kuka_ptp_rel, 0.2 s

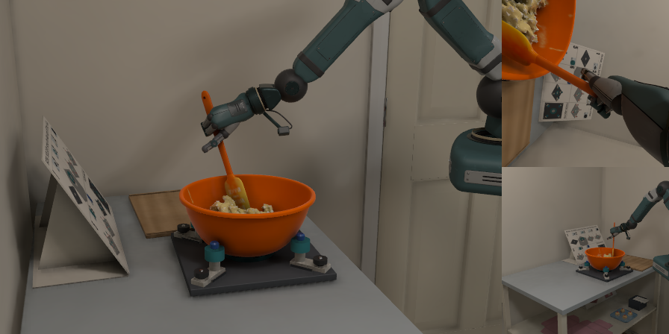R joints -24 34 104 -24 -62, 701 257 238, 78 -24 -58, 36 93 11, 0, tips 65 96 79, 23 46 56, 5 45 54. Torso joints 712. Base. Camera 29 1611 606, 36 -89 -28, -93 -38 0

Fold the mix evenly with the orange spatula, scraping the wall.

PTP_REL {A1 -2.98, A2 3.41, A3 -7.14, A4 5.59, A5 -3.26}
